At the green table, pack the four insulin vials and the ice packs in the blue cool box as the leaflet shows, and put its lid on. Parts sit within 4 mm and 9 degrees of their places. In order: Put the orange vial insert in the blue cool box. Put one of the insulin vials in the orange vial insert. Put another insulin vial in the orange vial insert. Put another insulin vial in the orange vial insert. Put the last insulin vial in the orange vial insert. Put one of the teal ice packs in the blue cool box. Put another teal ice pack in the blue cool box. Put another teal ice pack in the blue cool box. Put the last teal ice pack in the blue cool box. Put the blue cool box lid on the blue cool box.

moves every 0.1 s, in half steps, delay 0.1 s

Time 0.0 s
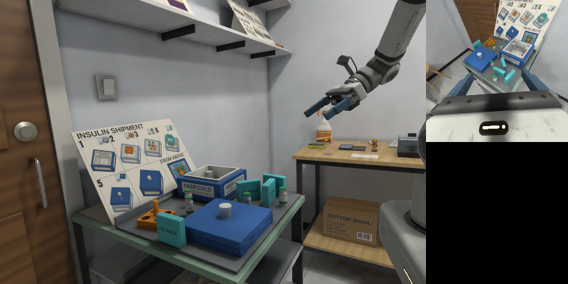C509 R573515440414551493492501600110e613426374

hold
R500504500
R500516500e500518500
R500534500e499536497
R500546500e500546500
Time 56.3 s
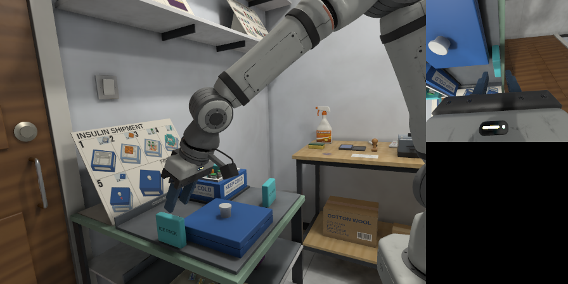C509 R476555388461588526443500418038e577455369

R491506506
R483512513500502500497
R474524519
R473530521
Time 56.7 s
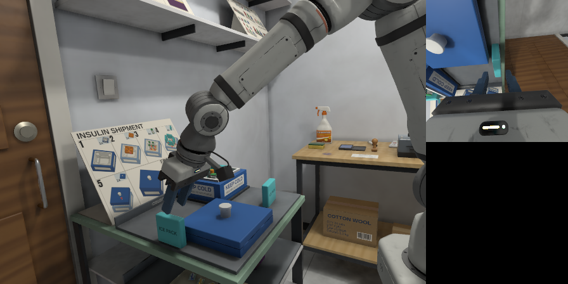C509 R473558391462588527443500418038e573456370

R482532514500500500494
R493526503
R500514500
hold
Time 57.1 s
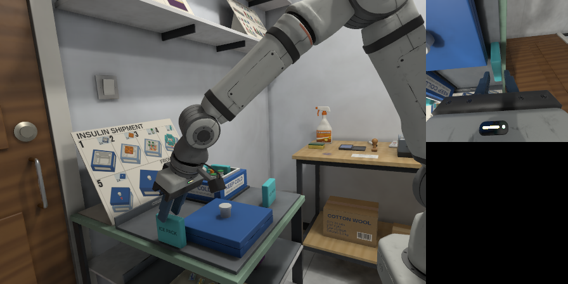C509 R470563393462588527443500418032e569459371

R500500500
R501498498500500500468
hold
hold
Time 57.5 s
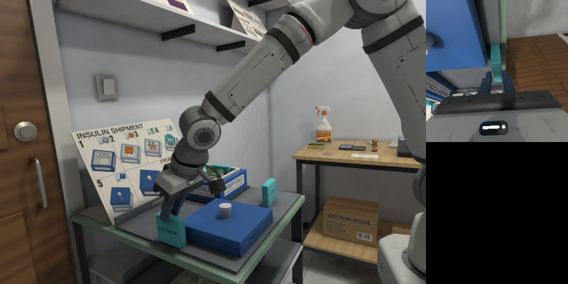C509 R470563393462588527443500418020e569459371

R500500500
R500496500
R500480500
R501456503
R504430517
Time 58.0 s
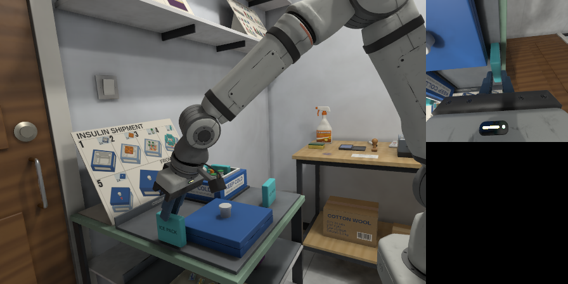C509 R470561393462589527443500418019e571458371

R510416537
R518430565
R522452589
R525474603
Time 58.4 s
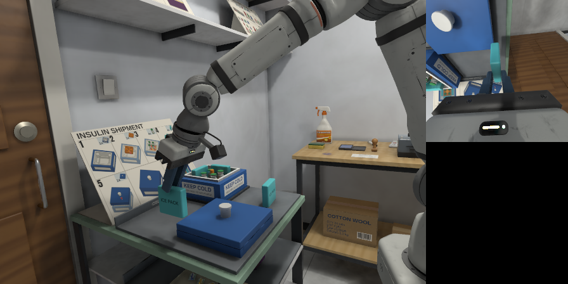C509 R473546403462589526443500418019e579454374

R528484607502500501500
R528486607
R528486607
R528488607
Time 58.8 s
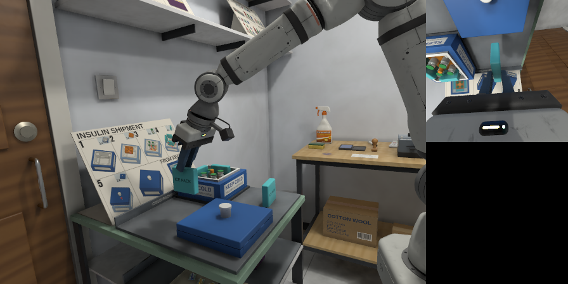C509 R479542425461588526443499418019e581454380

R529490605
R529494605
R528500600
R521504579
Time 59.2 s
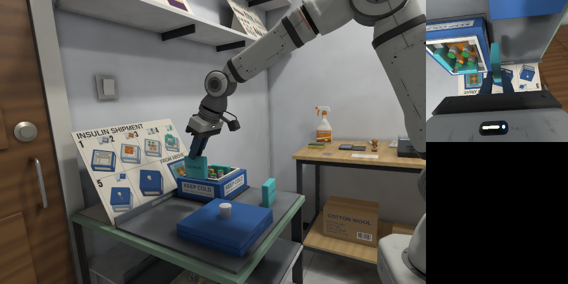C509 R485540448461588526443499418019e581456388

R515506556
R508506529
hold
hold
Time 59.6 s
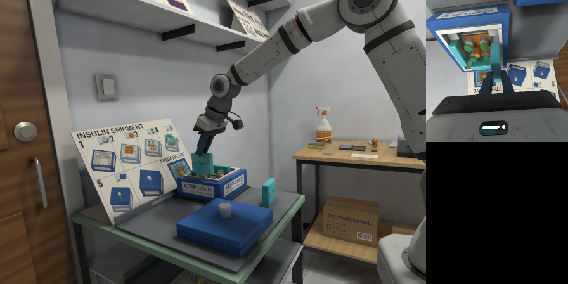C509 R488542458461588526443500418019e580457391

hold
hold
hold
hold
R500512500
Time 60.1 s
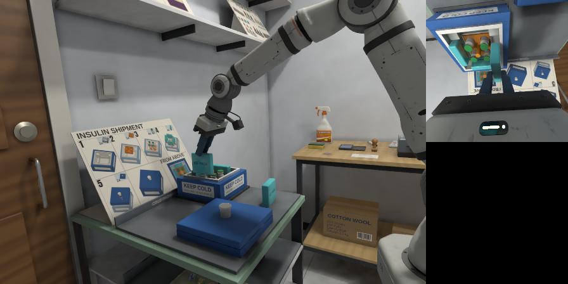C509 R488542458461588526443500418019e580457391

R500526500
R499542497
R499550497
R499550497
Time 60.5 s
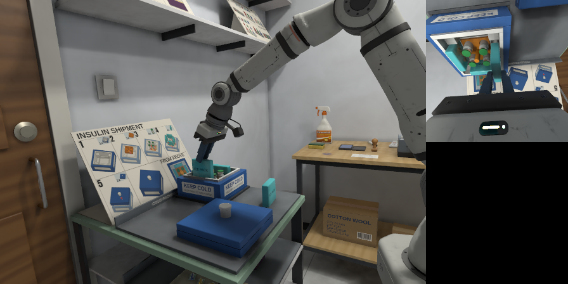C509 R487550458461588526443500418019e577458393

R501546498
R500538500
R500530500
R501516498
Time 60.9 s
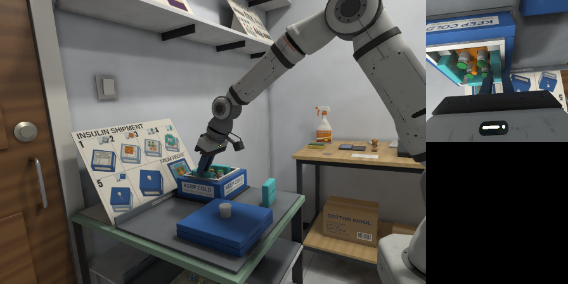C509 R487559458461588526443500418019e575460395

hold
R500504500
hold
R500504500500498500510
R500504500500498500509
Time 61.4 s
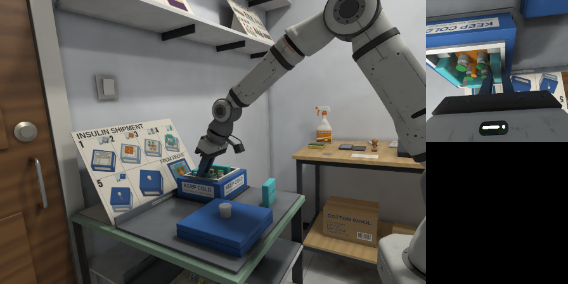C509 R487559457461588527443500418019e575460395

hold
hold
R498500499
R500484500
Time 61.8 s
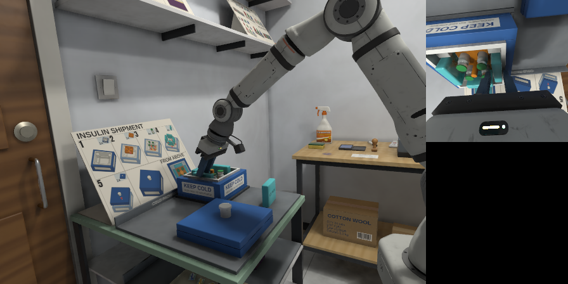C509 R488559458461588526444500417028e575460395

R507468497500500500509
R537466486500498500500
R572478472499496497525
R592488465499496497500
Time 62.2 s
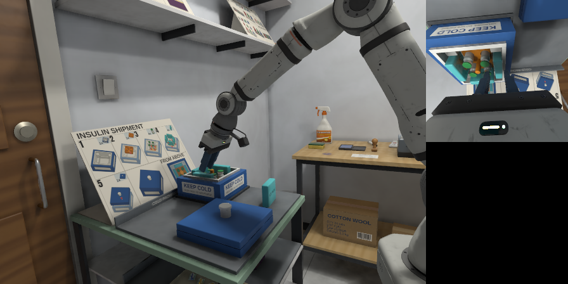C509 R495553454461589526445500417040e582456390

R595494465498496499528
R596498463498494499500
R596500463498494496526
R598500464498496496500
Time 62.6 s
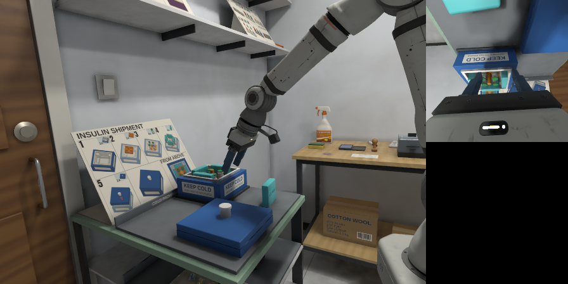C509 R516553446461589523448500414076e597451381

R597502466499496497518
R595504465499496497500
R588508465
R568512474499498497500
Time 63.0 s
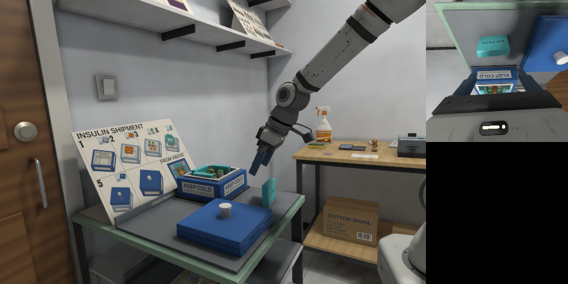C509 R536554439461590522450500413094e610448370

R548512483
R524508491
hold
hold
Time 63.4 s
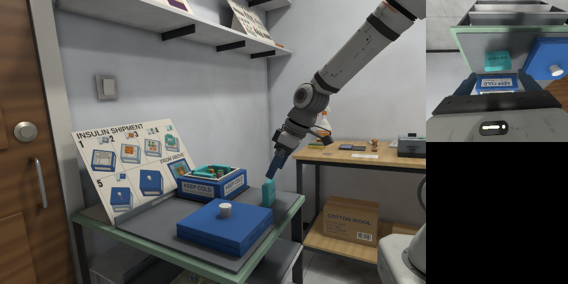C509 R542555436462590522451500413094e614448366

R499500502
hold
hold
R484512507
R468524513500500500494
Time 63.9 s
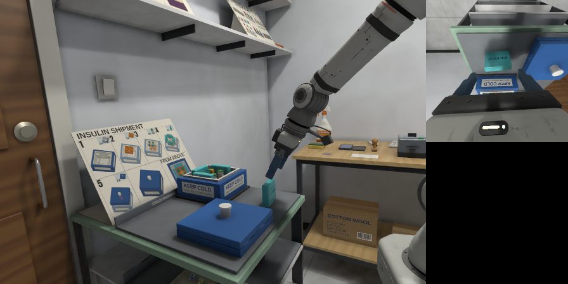C509 R542555437462590522451500413094e612448368

R470538514
R483540508
R494526501
hold
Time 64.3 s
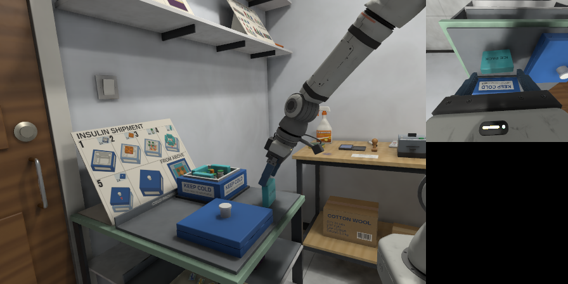C509 R537563439462590521451500413088e606449375

hold
R502498501500502500460
R500500500500502500460
R500500500500500500460
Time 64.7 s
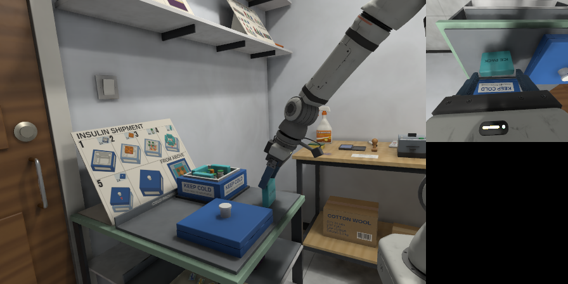C509 R537563439462590522450500413076e606449375

R500500500500500500490
R500498500500500500490
R499484502500500500490
R492464505
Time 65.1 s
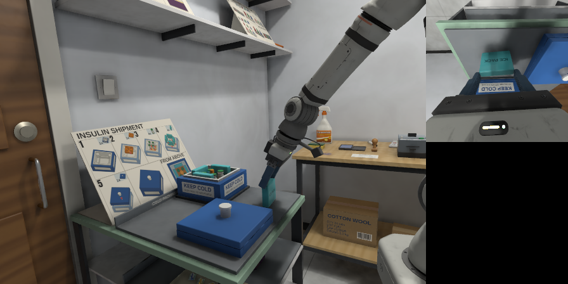C509 R537563439462590522450500413075e606449374

R479444515499502502500
R461434528499504502500
R445434539500506500500
R438442544500506500500
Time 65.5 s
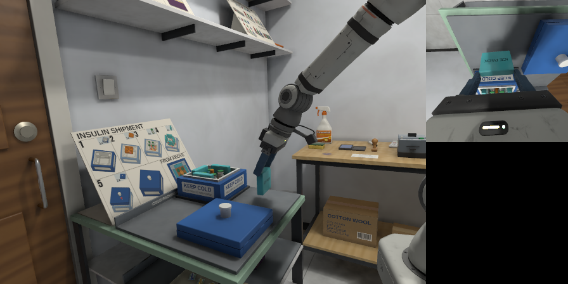C509 R531551443462590522448500414075e606449374

R432452549500506500500
R428464552500506500500
R424478554
R428490552502504501500
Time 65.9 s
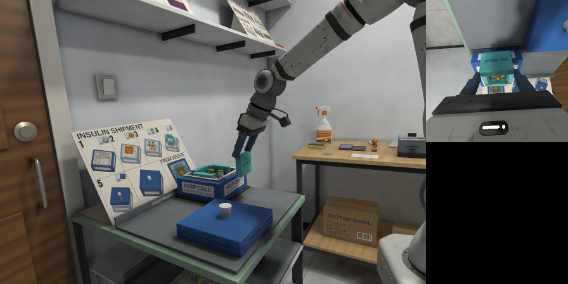C509 R516542454464590524445500417075e596451383

R442498540
R463504526
R483502513
R495500504499500502500
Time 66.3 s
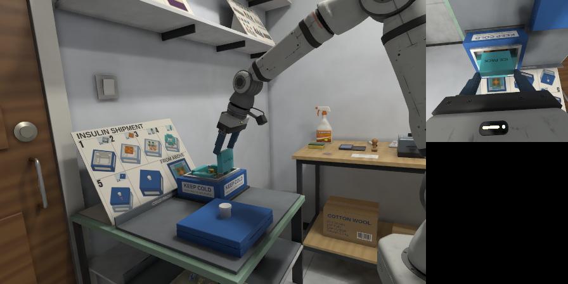C509 R505542462464590525443500418075e589454389

hold
hold
hold
hold
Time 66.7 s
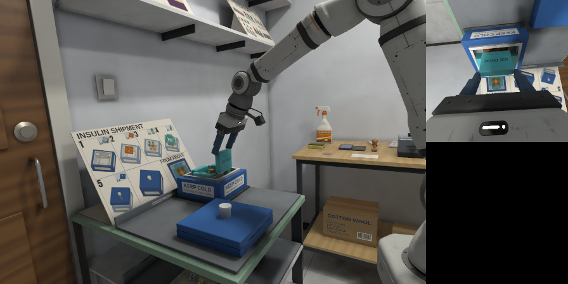C509 R505542462464590524443499418075e589454389

hold
R500512500
R500528500500498500500
R501542498
R501548498
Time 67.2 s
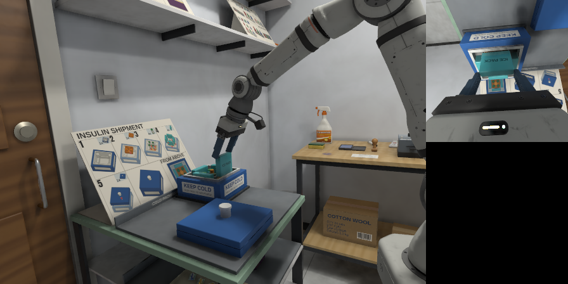C509 R505547462464590524444499417075e587454391

R501548498
R501546498
R503540499
R502530501
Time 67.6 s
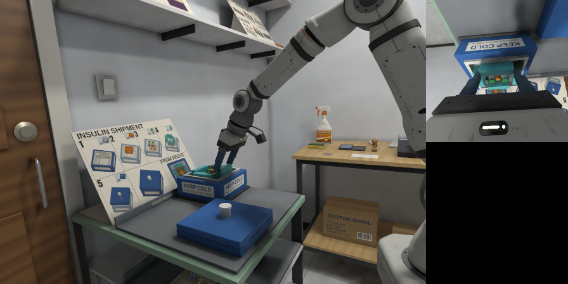C509 R505557461464590524444500417075e584456393

R500518500
hold
R501504498500500500500
hold
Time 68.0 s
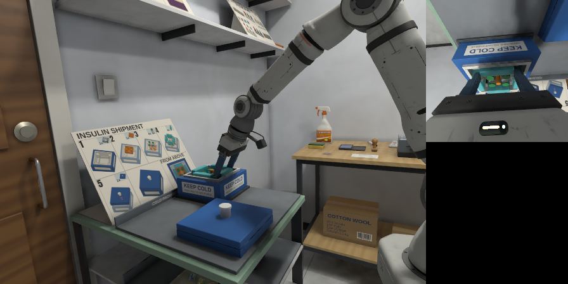C509 R505559461463590525444500417075e584456394

hold
R500504500498500499510
R500504500498500499509
hold
R500502500
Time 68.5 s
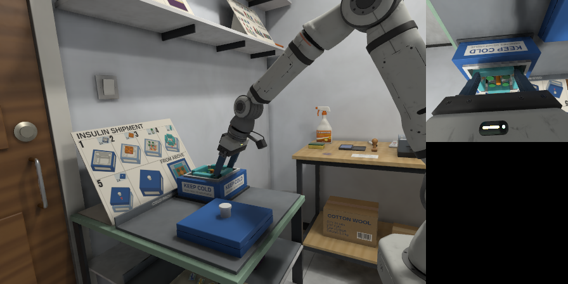C509 R505559461463590524444500417083e584456394

R502498501
R500482500
R501466491500502500494
R502466454500504500500
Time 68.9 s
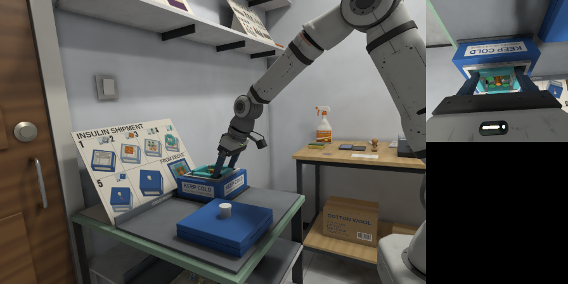C509 R505557461463590524444500417080e585456392

R502478417500506500492
R502490398500508500500
R503498393500508500492
R504500392498506499500
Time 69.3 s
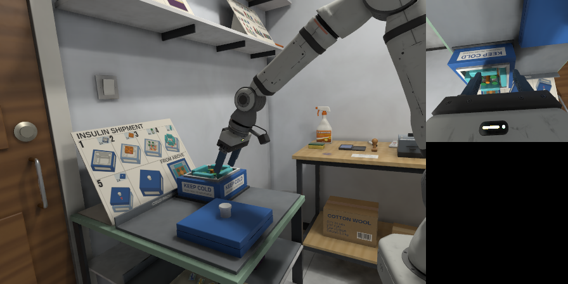C509 R506553444465590527440500420066e592452381

R504500392498506499492
R506500393498508499500
R506502393499508502495
R504508394499506502500
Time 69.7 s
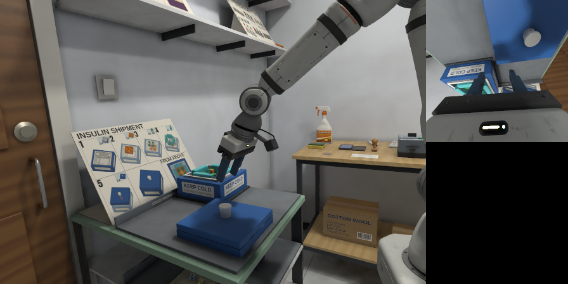C509 R506553421467590529436500424050e598450373

R503516401498504499500
R501520423
R501520449
R501514475
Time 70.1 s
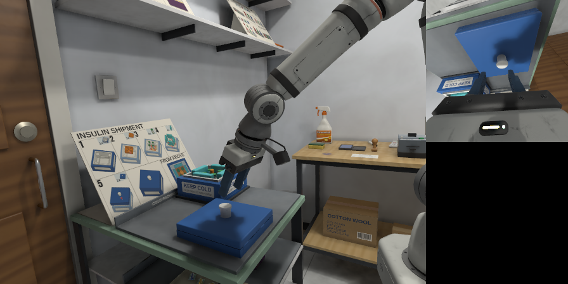C509 R507556402467590530434501425049e600449370

hold
hold
hold
hold
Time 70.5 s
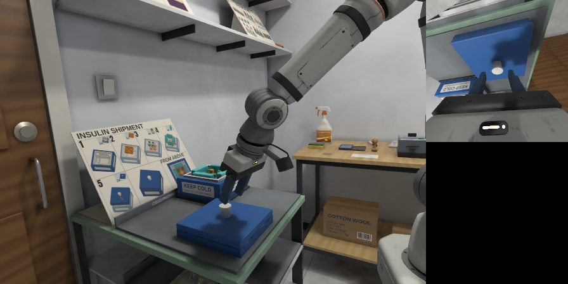C509 R507557400467590529434500425049e599449370

R491506506
R484516514500502500497
R478532520
R478540520499500502500
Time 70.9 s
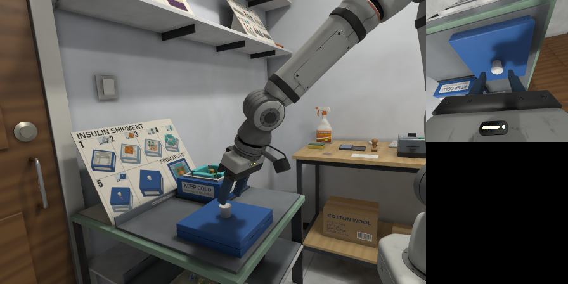C509 R505560402468590529433500426047e594450371

R485538512499500502497
R495530504
R500516500
hold
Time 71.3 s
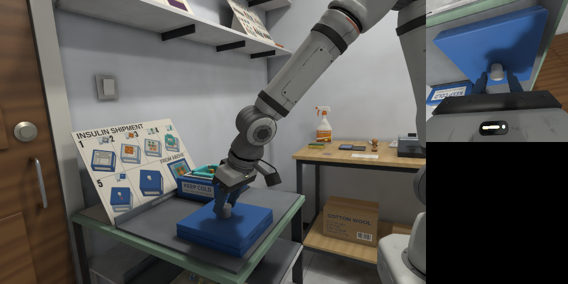C509 R503567404467590529433500426043e588452373

hold
R500500500500500500460
R500500500500500500460
R500500500500500500465
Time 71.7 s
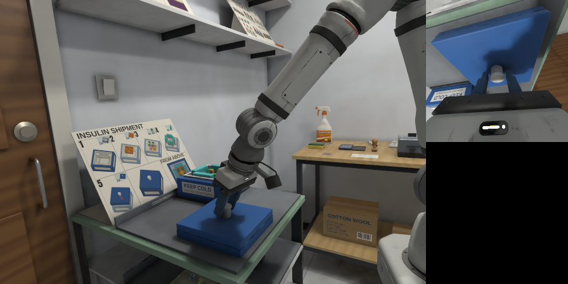C509 R502568404467590529433499426032e588452373

hold
R500496500
R500478500
R502452501
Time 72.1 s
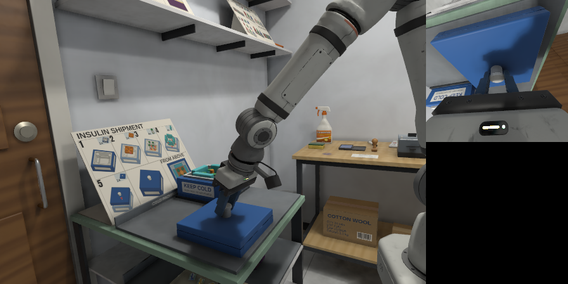C509 R502566405467590529433500426031e589451373

R501420506
R498400515
R494406543
R490428574
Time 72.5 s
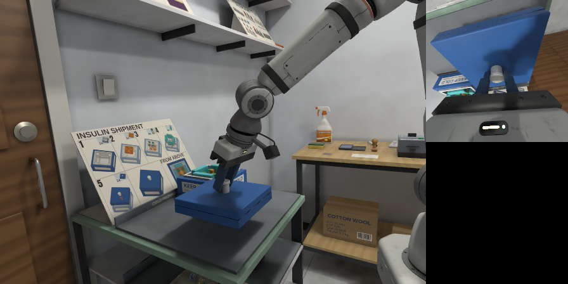C509 R502548409467590529433499426031e599449371

R486458598
R486482609503500499500
R486494614
R485498615
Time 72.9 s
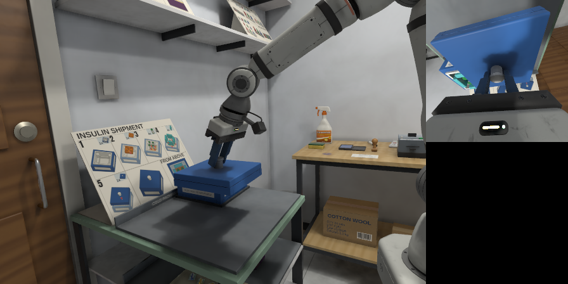C509 R499542431468590529433500425031e594451377

R485498615502500501500
R487500615
R487504612
R487508608
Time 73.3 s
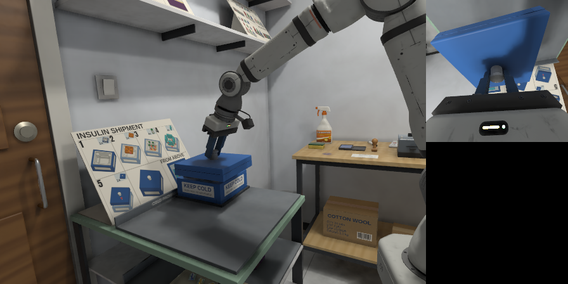C509 R496542455467590529434499425031e585455388

R488510587
R492510561
R498506529
R499502509
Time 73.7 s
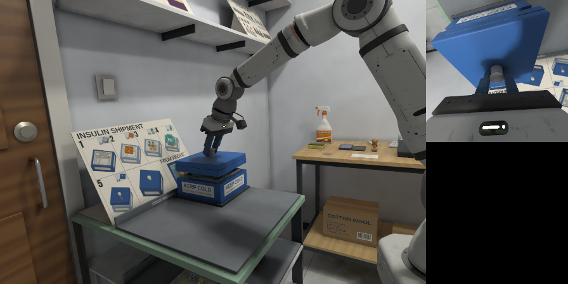C509 R494544469467590529433500425031e579458396

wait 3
R501498498
hold
hold
R501508498
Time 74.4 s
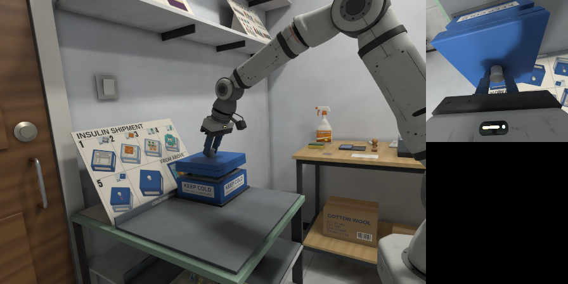C509 R494544469467590529433500425031e579458396

R499520497
R498524499
R501520498
R501518498
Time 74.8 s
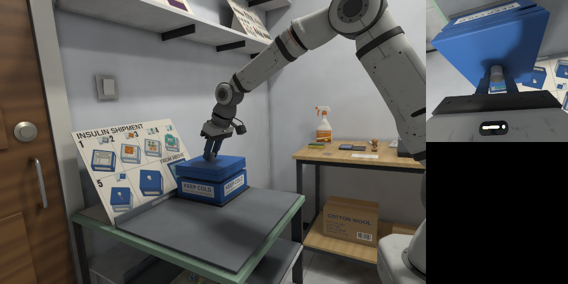C509 R494549469467590529433500425031e578459396

R501516498
R500510500
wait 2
R500508500499500497519
hold
